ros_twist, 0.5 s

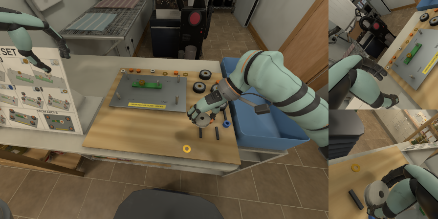R 418 -75 83, -1 -1 -100, -24 97 -1, 41, tips 12 10 104, 18 63 105, 4 63 106. L 419 298 281, 0 0 -100, -98 17 0, 42, tips 12 -12 104, 17 -66 105, 3 -67 105. Base. Head 7 42. Camera 194 11 445, 56 9 -82, 12 -99 -3

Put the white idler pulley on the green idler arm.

right_twist: {linear: {x: 0.165, y: 0.156, z: 0.036}, angular: {x: 0.01, y: -0.01, z: -0.19}}
right_gripper: {position: 0.026}
right_thumb: {thumb_x: 0.000, thumb_y: 0.000, thumb_z: 0.000}
right_index: {index_x: 0.000, index_y: 0.000, index_z: 0.000}
right_middle: {middle_x: 0.000, middle_y: 0.000, middle_z: 0.000}
left_twist: {linear: {x: 0.000, y: 0.001, z: 0.000}, angular: {x: 0.00, y: 0.00, z: 0.00}}
left_gripper: {position: 0.042}
left_thumb: {thumb_x: 0.000, thumb_y: 0.000, thumb_z: 0.000}
left_index: {index_x: 0.000, index_y: 0.000, index_z: 0.000}
left_middle: {middle_x: 0.000, middle_y: 0.000, middle_z: 0.000}
cmd_vel: {linear: {x: 0.000, y: 0.000}, angular: {z: 0.000}}
head: {pan: 0.00, tilt: 0.00}
